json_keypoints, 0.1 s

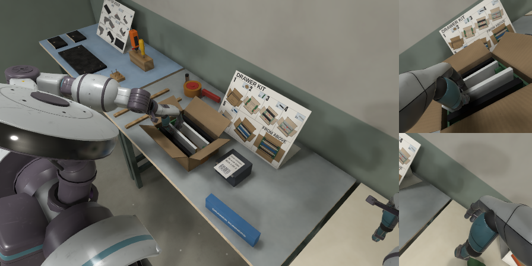R 757 -495 236, 0 2 -100, 100 10 1, 85, tips 21 5 153, 30 110 155, 6 110 155. L 584 342 112, 4 -5 -100, -100 0 -4, 6, tips 21 -56 151, 29 -81 154, 6 -82 154. Base. Camera 93 -436 1009, 45 54 -71, 76 -65 0
{"right": {"points": [756.6, -497.5, 356.4, 705.0, -500.3, 236.1, 809.1, -490.2, 236.7], "thumb": [21.4, 5.3, 153.3], "index": [30.1, 110.4, 154.6], "middle": [5.9, 110.2, 154.6]}, "left": {"points": [579.7, 348.1, 231.9, 571.2, 342.3, 111.6, 596.9, 342.4, 112.6], "thumb": [21.3, -55.5, 150.9], "index": [28.7, -81.3, 153.5], "middle": [6.2, -82.0, 153.7]}, "base": [0.0, 0.0, 0.000]}

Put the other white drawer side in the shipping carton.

{"right": {"points": [756.7, -497.7, 356.4, 704.9, -500.2, 236.2, 809.3, -490.3, 236.7], "thumb": [21.5, 4.9, 153.4], "index": [30.1, 110.6, 154.6], "middle": [5.9, 110.3, 154.6]}, "left": {"points": [579.5, 348.3, 227.9, 574.1, 342.3, 107.7, 594.1, 342.4, 108.5], "thumb": [22.9, -80.6, 138.9], "index": [29.5, -62.2, 146.8], "middle": [6.7, -71.0, 149.6]}}
